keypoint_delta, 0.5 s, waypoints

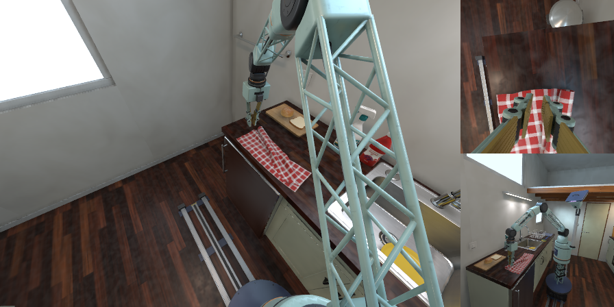R 132 639 826, 0 100 0, 95 0 31, 20. Base. Head 19 48. Camera 907, 0 75 66, 100 0 0

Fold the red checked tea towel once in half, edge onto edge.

R565534503474499493529499507 B500500500
